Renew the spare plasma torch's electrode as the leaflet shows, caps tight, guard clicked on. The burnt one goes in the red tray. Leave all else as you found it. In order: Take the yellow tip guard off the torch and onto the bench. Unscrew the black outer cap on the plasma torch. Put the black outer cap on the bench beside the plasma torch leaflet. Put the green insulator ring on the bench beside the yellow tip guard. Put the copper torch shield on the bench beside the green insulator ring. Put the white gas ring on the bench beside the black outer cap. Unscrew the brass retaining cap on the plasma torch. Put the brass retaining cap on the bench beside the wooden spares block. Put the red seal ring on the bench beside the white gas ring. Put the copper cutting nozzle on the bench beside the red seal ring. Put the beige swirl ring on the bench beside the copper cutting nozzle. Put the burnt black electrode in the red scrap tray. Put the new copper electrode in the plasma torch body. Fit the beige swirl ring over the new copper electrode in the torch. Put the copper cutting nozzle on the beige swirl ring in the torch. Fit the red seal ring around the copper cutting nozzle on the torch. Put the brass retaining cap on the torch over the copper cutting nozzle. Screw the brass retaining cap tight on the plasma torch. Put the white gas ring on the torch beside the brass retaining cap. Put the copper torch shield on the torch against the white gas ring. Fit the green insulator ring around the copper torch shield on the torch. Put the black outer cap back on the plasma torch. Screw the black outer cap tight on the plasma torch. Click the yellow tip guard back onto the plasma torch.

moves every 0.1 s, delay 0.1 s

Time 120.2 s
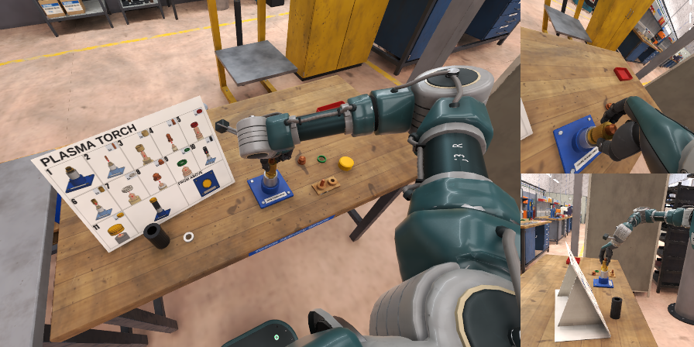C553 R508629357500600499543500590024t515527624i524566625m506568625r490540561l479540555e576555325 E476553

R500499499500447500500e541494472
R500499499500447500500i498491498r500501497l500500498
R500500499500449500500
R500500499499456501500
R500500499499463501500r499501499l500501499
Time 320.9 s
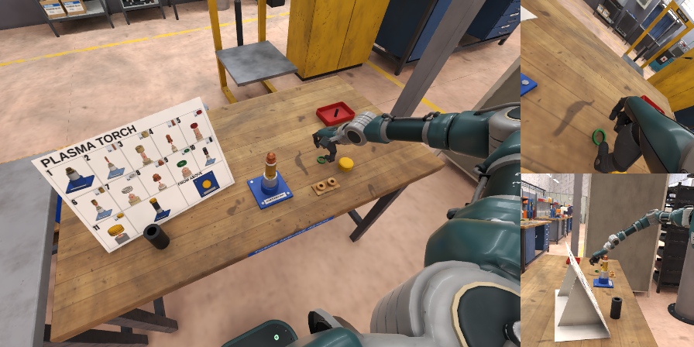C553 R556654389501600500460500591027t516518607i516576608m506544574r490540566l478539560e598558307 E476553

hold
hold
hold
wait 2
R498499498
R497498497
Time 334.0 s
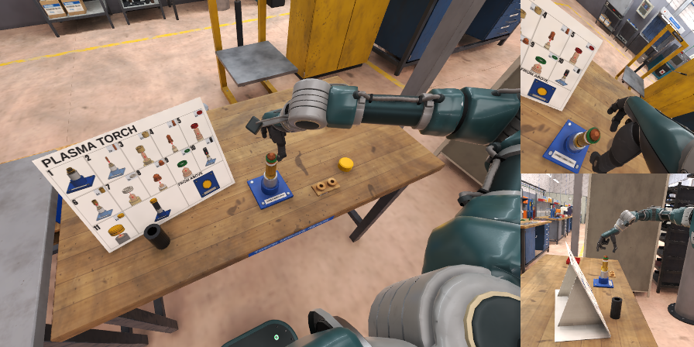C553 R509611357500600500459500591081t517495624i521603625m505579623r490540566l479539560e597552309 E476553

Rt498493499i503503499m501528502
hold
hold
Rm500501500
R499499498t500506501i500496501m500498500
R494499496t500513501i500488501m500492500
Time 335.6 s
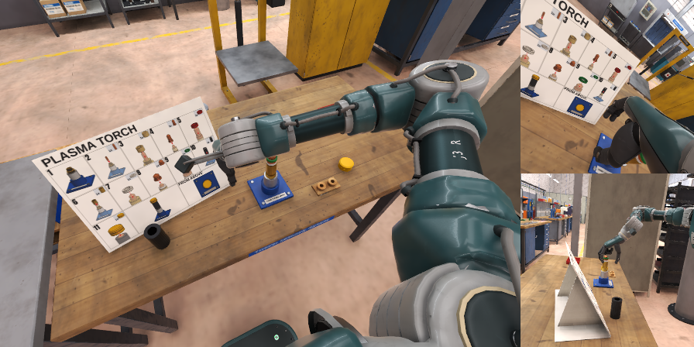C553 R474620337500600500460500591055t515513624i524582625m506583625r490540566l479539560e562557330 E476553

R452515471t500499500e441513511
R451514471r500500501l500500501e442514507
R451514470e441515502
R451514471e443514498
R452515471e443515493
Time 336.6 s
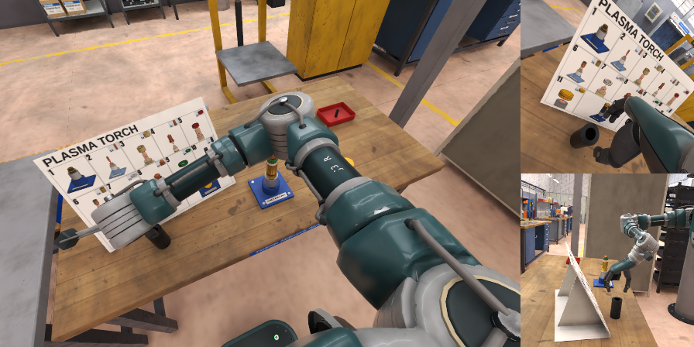C553 R431635312501600500460501591053t515512624i524581625m506581625r490540566l479539560e513570329 E476553

R498507497
hold
R500500499
hold
hold
R501506499
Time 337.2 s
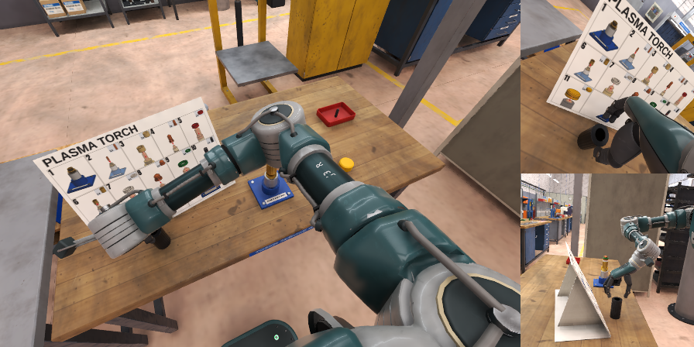C553 R429639311500600500460501591053t515512624i524581625m506581625r490540566l479539560e511573327 E476553

R502513499e500504499
R502519499501500500500e499506498
R500519499
R500515498
R499510498
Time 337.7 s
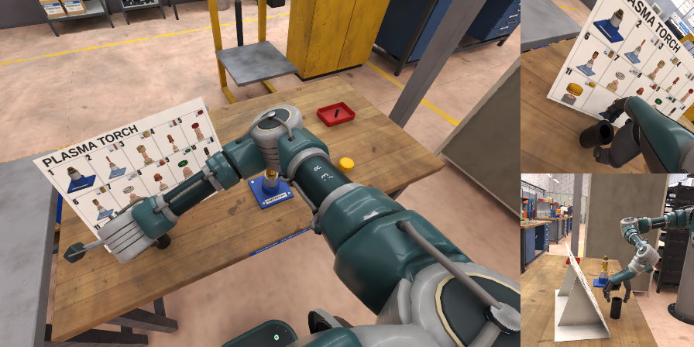C553 R430646311500600500460500591053t515512624i524581625m506581625r490540566l479539560e511577326 E476553

hold
hold
hold
Rt500506500i500495500m500495500
hold
Ri500495500m500495500
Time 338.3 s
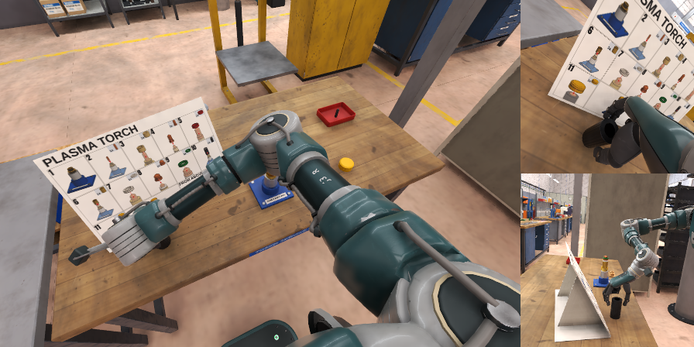C553 R429648311500600500460500591049t515515624i524579625m506579625r490540566l479539560e510577326 E476553

Rt500504500i500495500m500495500
R500500499t500504500i500495500m500495500
Rt500499500i500495500m500495500
Rt500501500i499500500m501500500
Rt500509499i499497500m500497499r500500499l500500499
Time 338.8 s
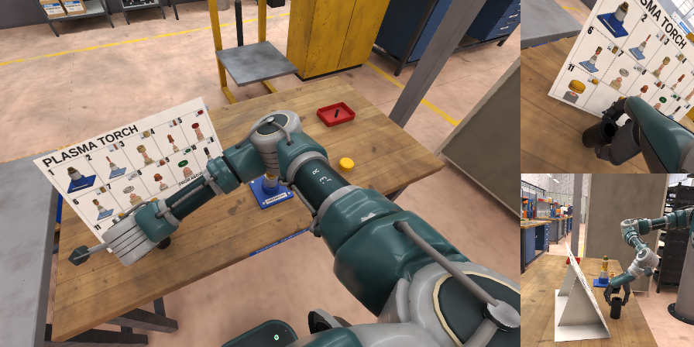C553 R429648311500600500460500591040t515517624i524572625m506572625r490540566l479539560e510577326 E476553

Rt501518497i499494499m500494498r500500497l500500497
Rt502523495i499490498m500490497l501500497
Rt502521495r500500497
Rt502522495i499488497m500488497r500500497l501501498
Rl501501498
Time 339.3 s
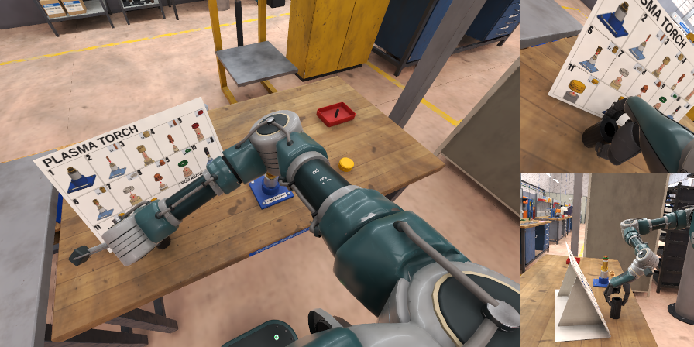C553 R429648311500600500460500591037t515520624i524572625m506572625r490540561l479540556e510577326 E476553

Rr500500497l500500498
Rr500500497l500500498
R503497501
R508493504m499490497r500501497l500501498
R515487508
R523481512
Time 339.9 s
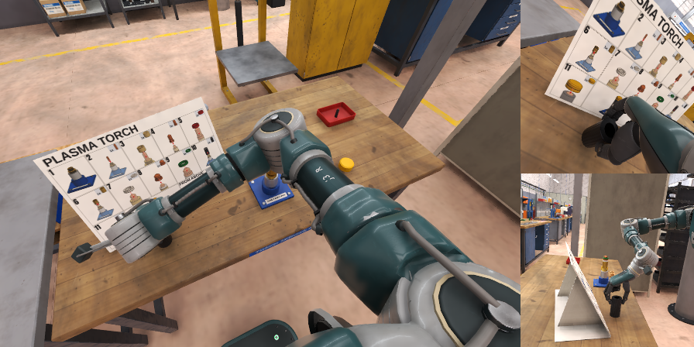C553 R432646312500600500460500591037t515520624i524572625m506572625r491541558l479540553e512577327 E476553

R531475517r499501499l500501499e534480513
R537471520e543474514
R540468522e548475511
R541468523r500502499e553475508
R541468523e552476503
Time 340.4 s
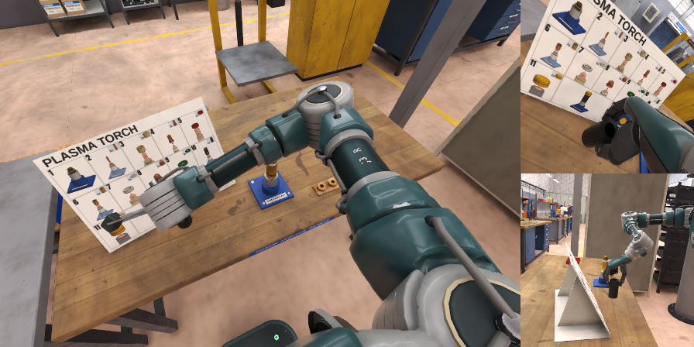C553 R451631323500600501459499591037t515520624i524572625m505571625r490542556l478542551e536564333 E476553

R541468523e554476499
R540467522e553475495
R541468522e555476491
R541467522
R541468523
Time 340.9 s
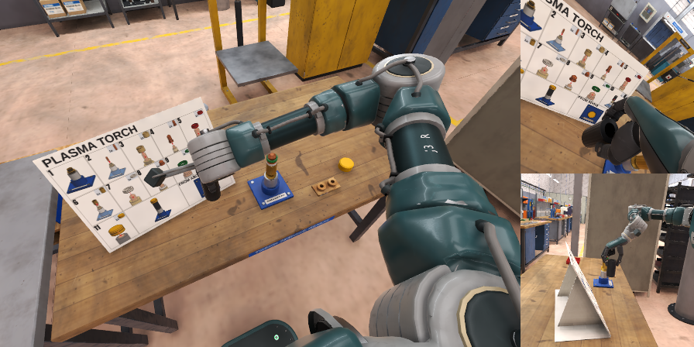C553 R470616335500600501459499591037t515520624i524572625m505571625r490543556l478542551e558554331 E476553

R540467523
R540468523499500500500
R541468523e546490473
R542470523e541492472
R541478522e537496472
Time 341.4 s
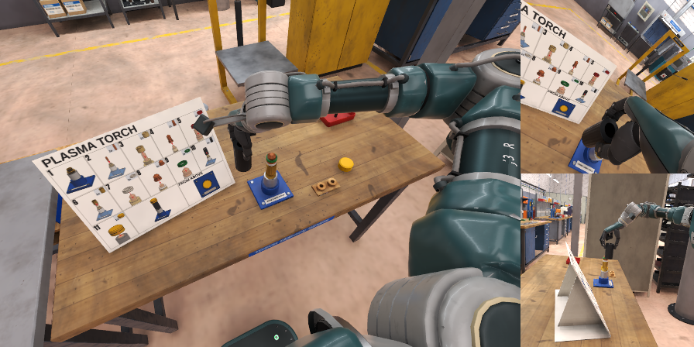C553 R492600347500600500459500591037t515520624i524572625m505571625r490543556l478542551e583548320 E476553

R539492522
R532506518
R520514511
R509514504
R503508501
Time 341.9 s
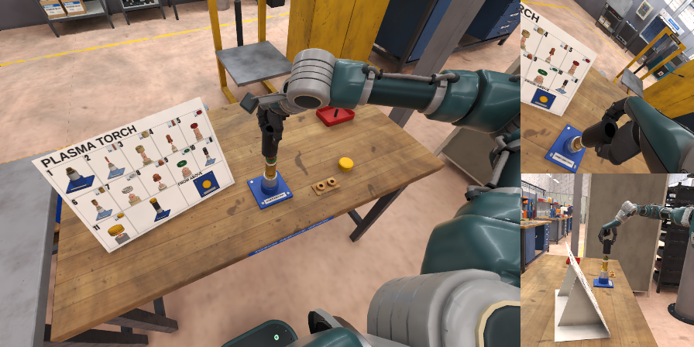C553 R507601357500600500459500591037t515520624i524572625m505571625r490543556l478542551e597549309 E476553

R500503499
hold
hold
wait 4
R500500499501500499500t501522495i499489498
R500501499
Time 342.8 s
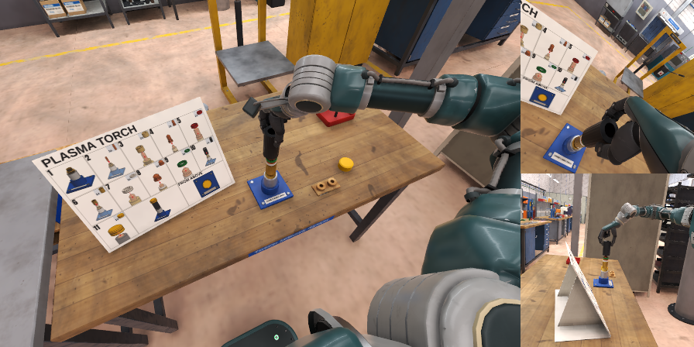C553 R508602357500600500459500591037t515520624i524572625m505571625r490543556l478542551e597549309 E476553

R500503498
R499504498
R499505498
R499505499
R500505499
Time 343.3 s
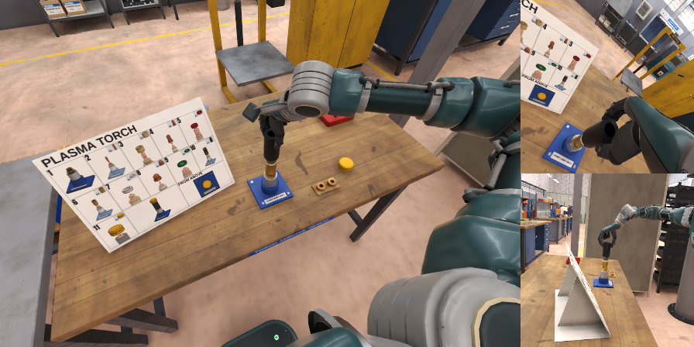C553 R508604357501600501459500591037t515520624i524572625m505572625r490543556l478542551e597550309 E476553

R500505499
R499505498
R499505498
R499505498
R500505499
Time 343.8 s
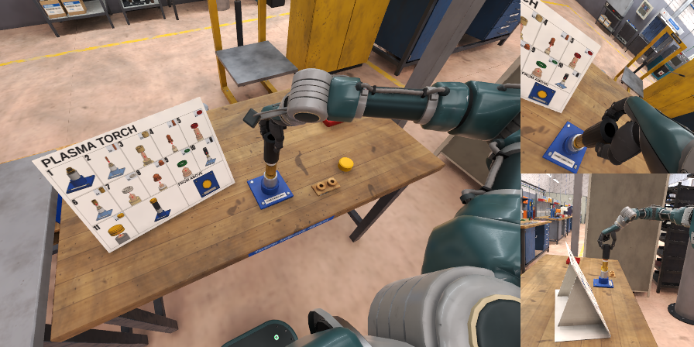C553 R508607357501600501459500591037t515520624i524572625m505572625r490543556l478542551e597551309 E476553

R500505499
R499505498
R499505498
R499504498
R500504499
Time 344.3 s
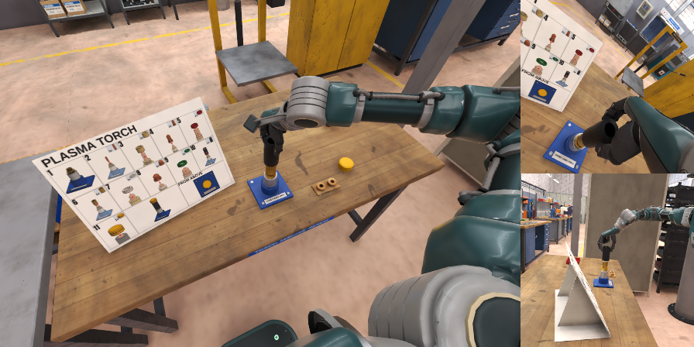C553 R508610357501600501459500591037t515520624i524572625m505572625r490543556l478542551e597552309 E476553

R499505499
R499505499
R499505498
R500505498
R500505498
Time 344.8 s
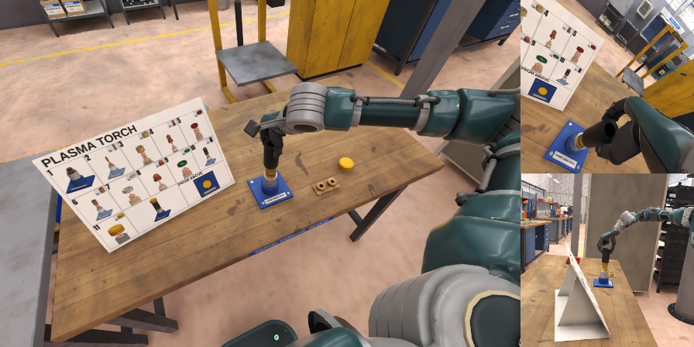C553 R508613357501600500459500591037t515520624i524572625m505572625r490543556l478542551e597553309 E476553

R500504499
R499504499
R499505499
R499505498
R500505498
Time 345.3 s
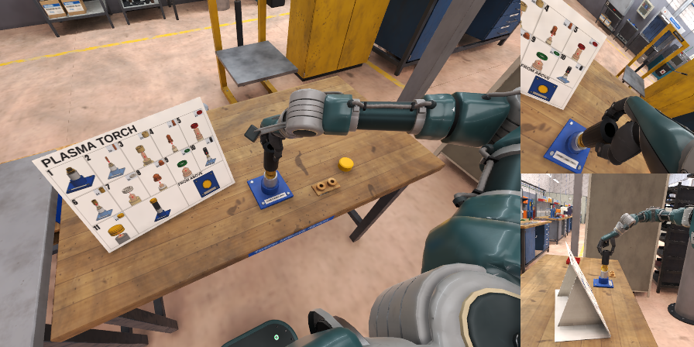C553 R508616357501600500459500591037t515520624i524572625m505572625r490543556l478542551e596553310 E476553

R499505498
R499505499
R499505499
R500505499e499498501
R500505498
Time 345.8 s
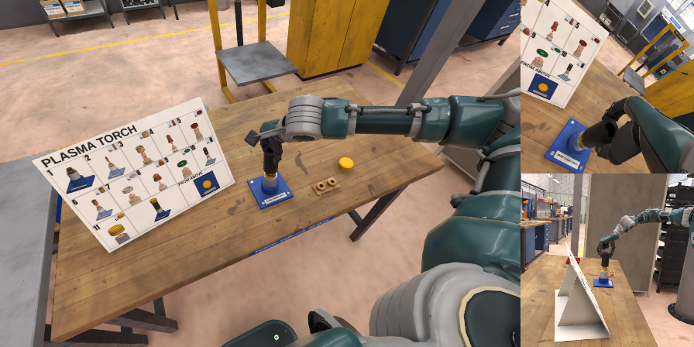C553 R508619357501600500459500591037t515520624i524572625m505572625r490543556l478542551e596554310 E476553

R499504498
R500505498
R500505499
R500505499
R499504499
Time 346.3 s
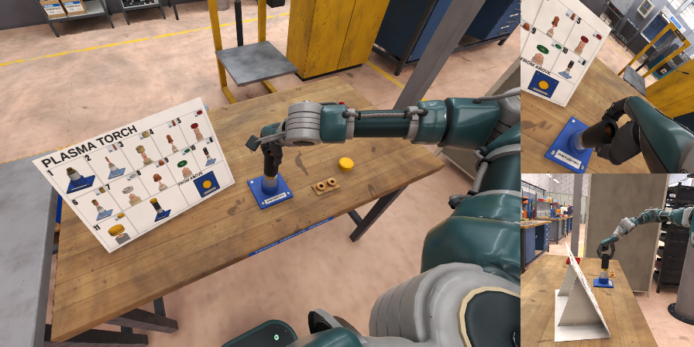C553 R508623357501600500459500591037t515520624i524572625m505572625r490543556l478542551e596555310 E476553

R499504499
R499505498
R499504498
R499499499
hold
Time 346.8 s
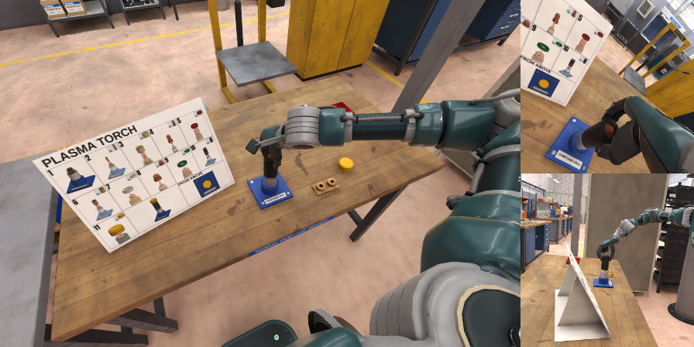C553 R508624357500600501459500591037t515520624i524572625m505571625r490543556l478542551e595555311 E476553

hold
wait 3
R500499499500507500500
R501500499500515501500
R500500499500529501500
R500500499500541500500
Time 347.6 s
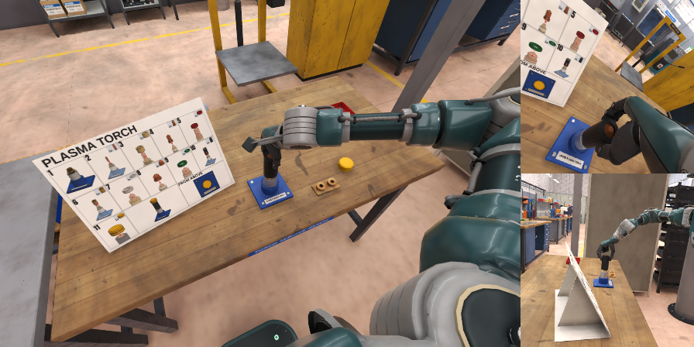C553 R508624357499600500473500596037t515520624i524572625m505571625r490543556l478542551e593556313 E476553

R500500499500547499500e467503526
R500499499500548500500
R500499499500548500500
R500499499500545499500
R499499499500530499500
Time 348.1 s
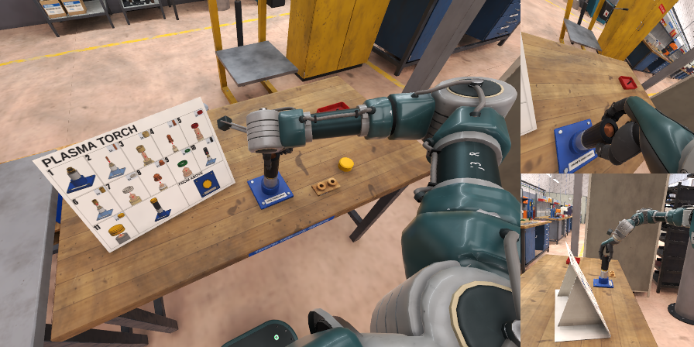C553 R509624357499600500552500585037t514520624i524571625m505571625r490543556l478542551e575560325 E476553

hold
Rt505523494m501490496
hold
Rt504517496i498492498m500492497
R499500499t500506499i499497499m499497499
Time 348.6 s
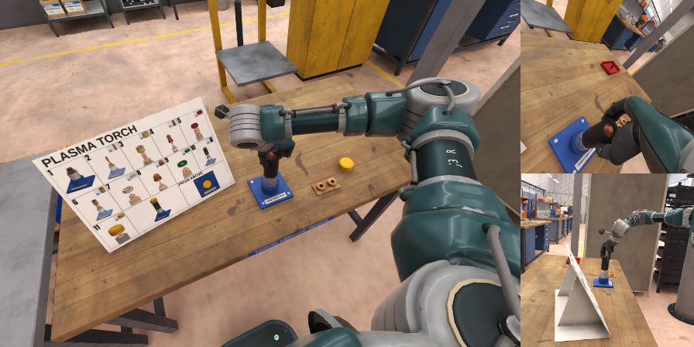C553 R508624357500600500567500574037t514520624i524571625m506571625r490543556l478542551e572561326 E476553

R499500498500499500500t499500500i500501500m499501500
R499500498500496500500t499499500m500502500e502497499
R499500498500492500500t499498500i500502500m500502500e505494498
R499500499500479500500t500498500i500502500m500502500
R500499499500465500500t500495500i500506500m500506500r500499501l500499501
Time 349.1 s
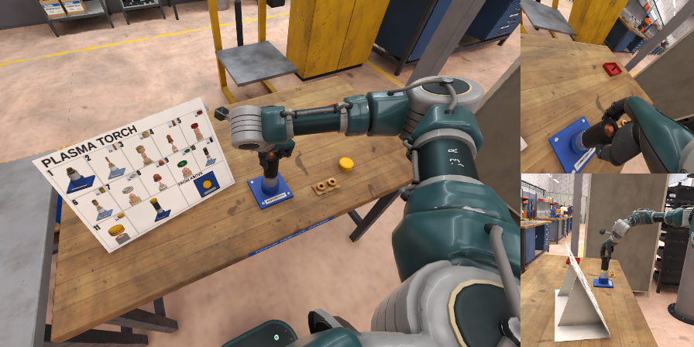C553 R508624357500600500560500580042t513517624i524574625m505574625r490543556l478542551e575559325 E476553

R500499498500454500500t501496500i500507500m501507500r500499502l500498504
R500499498500448500500i500505500m501505500r500498506l500499503
R500500498500444500500t502499500r500499504l501498503e542492469
R500499499500444500500r500499507l501499504
R499499499500450500500t501500500r500499505l501499504
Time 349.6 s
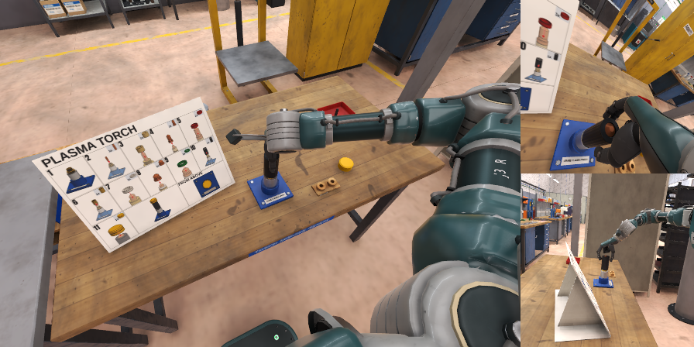C553 R508625357501600499478501598052t514513624i524580625m506580625r490541561l478539555e594556312 E476553

R499499499500456501500r500499503e518492484
R499499498500460501500r500500502l500500502
R500499499500463501500r500500501
R500500499500465501500
R500499500500466501500
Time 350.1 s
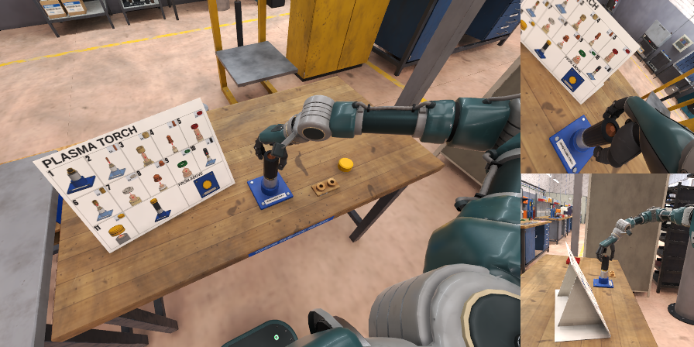C553 R508625357501600500418501557052t515513624i524580625m506580625r490540566l479539559e598553308 E476553

R499498499500465501500
R499499499500463500500e490501511
R499499498500461500500
R499499498500456500500
R499499498500449500500e471505524
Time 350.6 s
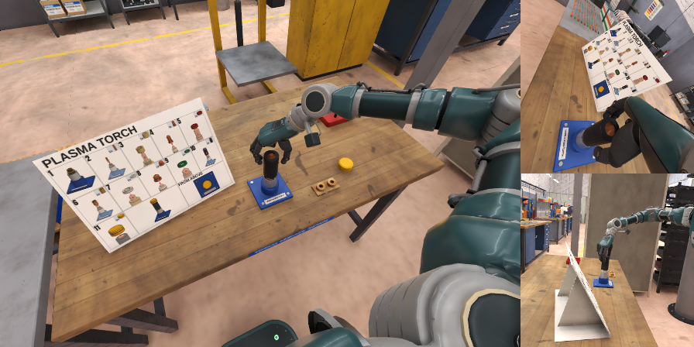C553 R508625357501600500400501495052t515513624i524580625m506580625r490540566l479539559e592555313 E476553

R498499498499444500500
R498498499499443500500
R499500498500444500500e454504527
R500500498500444499500
R500499498500444499500
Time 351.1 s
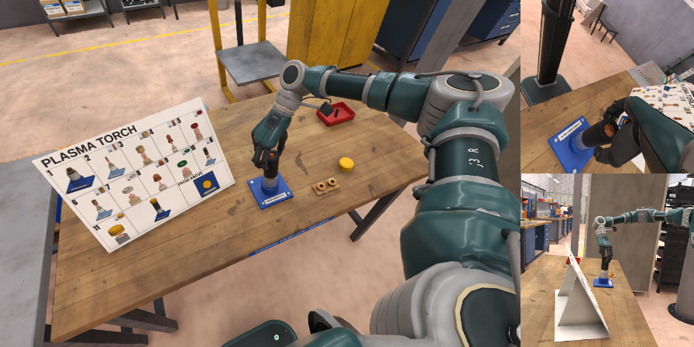C553 R508624357499600500448500415052t515513624i524580625m506580625r490540566l479539560e572556326 E476553

R500499498500444499500e456498517
R500499499501444499500
R500499499501446498500
R500500498501463498500
R500499499501484498500
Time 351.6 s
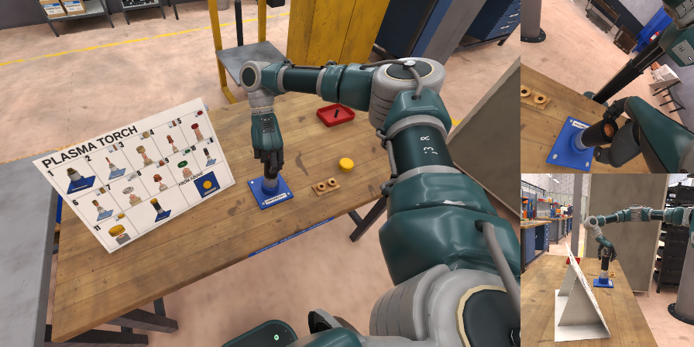C553 R508625356499600499540500408052t515513624i524580625m506580625r490540566l479539560e556555331 E476553

hold
hold
Rt500502500i500498500m500498500
R500499499500500500500t500505500i500495500m500495500
Rt500505500
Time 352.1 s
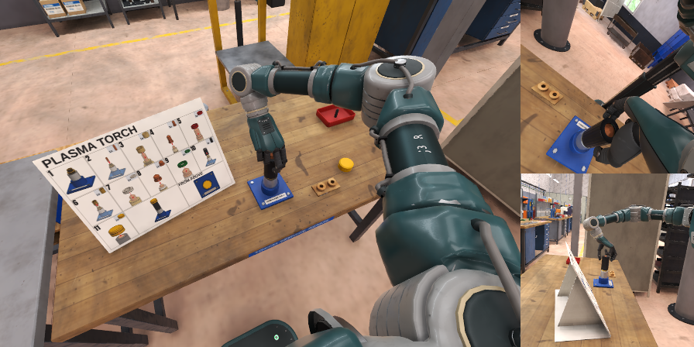C553 R508625357500600500546500411051t515514624i524579625m506579625r490540566l479539560e556555332 E476553

Rt500505500i500495500m500495500
R499500498t500504500i500495500m500495500
Rt500504500i500495500m500495500
Rt500499500i500498500m501500500
Rt500507499i499497499m500497499r500500499l500500499
Rt501516497i499493498m500494498r500500497l501501498
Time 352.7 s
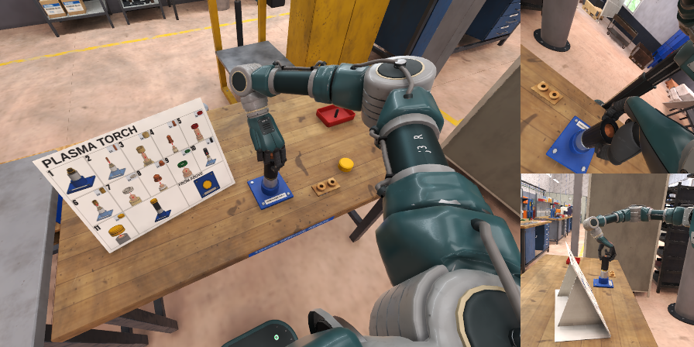C553 R508625357500600500546500411040t515518624i524573626m507574625r490540566l478539559e556555332 E476553

Rt502523495i499490498m499490497l501501497
R500499499500501500500t501521495r500500497
R500499498500507500500t501521495i498488498m499489497r500500497l500500498e501498500
R500500498500516500500r500500497l500500498
R499500498501531500500t502521495m500489497r500500497l500500498
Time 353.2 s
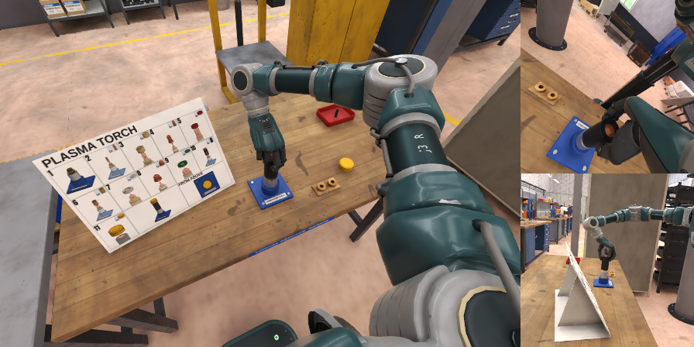C553 R508624357500600500540500408037t515520624i524572625m506572625r490540562l479540556e556555331 E476553

R499500498501544500500e522505494
R499500498500552501500r500501497l500501498
R500500499500553501500e536502487
R500500499500554501500
R499500499501554500500r499501498l500501498
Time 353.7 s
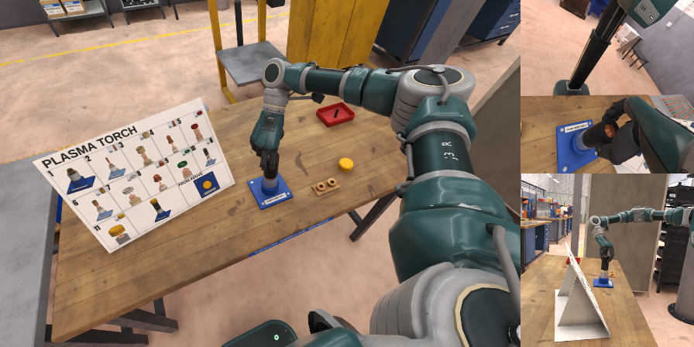C553 R508625357500600500452500412037t515520624i524572625m506572625r490541558l479541553e573557326 E476553

R500500499501554500500e544498476
R500500499501553500500
R500500499500553500500
R500500499501553501500e533493475
R500500499501547501500
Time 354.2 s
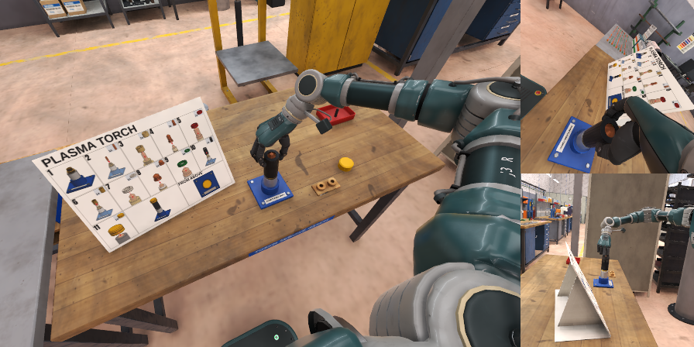C553 R508624357501600499402500479037t515520624i524572625m506572625r490542556l478541551e589555316 E476553

R500501499501540500500
R500501499500536499500e510491489
R500500499501534500500
R500500499501532500500e503493496
R500500499500532500500
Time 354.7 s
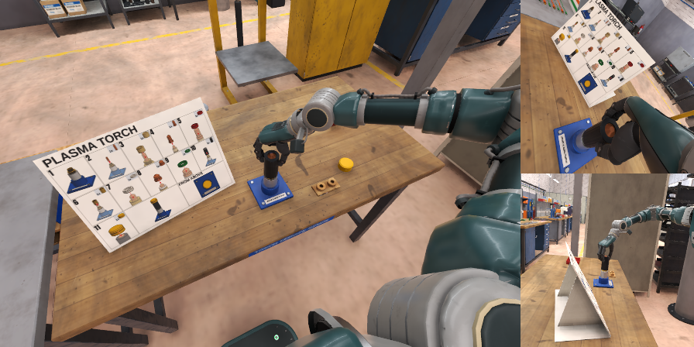C553 R508625357500600500411500546037t515520624i524572626m506572625r490542556l478541551e598551309 E476553

R500500499500533500500
R500500499500536500500
R500500499501539500500
R500500499501545500500e481502517
R500500499500550500500
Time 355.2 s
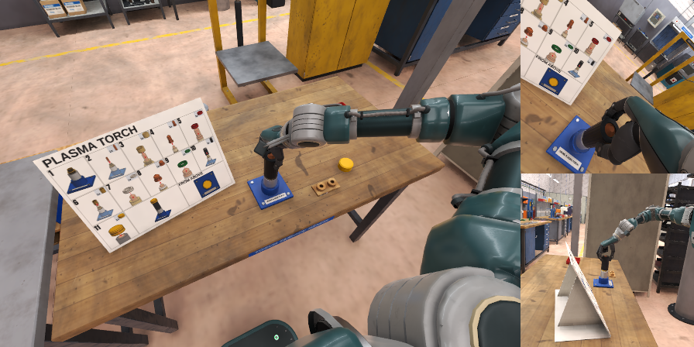C553 R508625357499600500463500593037t515521624i524572626m506572625r490542556l478541551e594551312 E476553

R499499499500553500500
R499499499500554500500e457501530
R500499499500554499500
R500499499500553499500
R499499499500539499500e469505516
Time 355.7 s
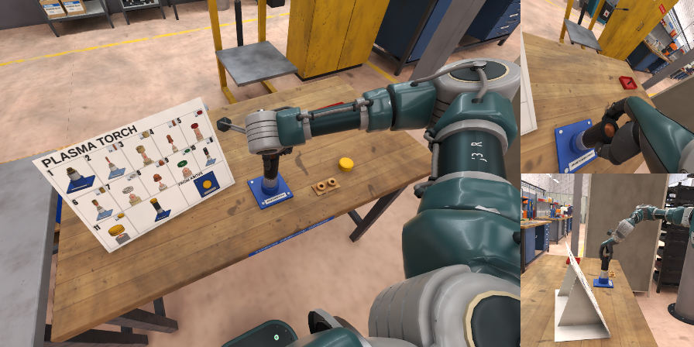C553 R508625357499600500546500589037t515520624i524572626m506572625r490542556l478541551e578552323 E476553

R499499498500519499500
R500499498
R500499498500500500500
Rt502520496i499490498m500491497r500501500
Rt501509499i500495499m500496499
R500499499500499500500t499500500i500501500m500501500r500499500
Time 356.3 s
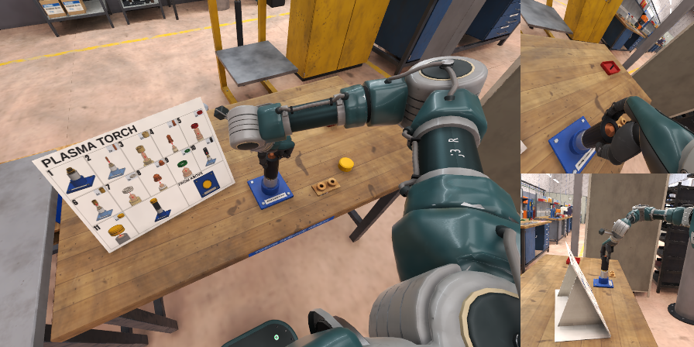C553 R508625357500600500567500574037t515520624i524572626m506572625r490542556l478541551e570553327 E476553

R500500499500497500500t500499500r500499500
R499500498500494500500t500499500i499502500m500502500
R499500499500483500500t500498500i500502500m500502500
R500499499500470500500t500496500i500504500m500504500
R500499499500457500500t500494500i500507500m500506500r500499504l500500503e535493481
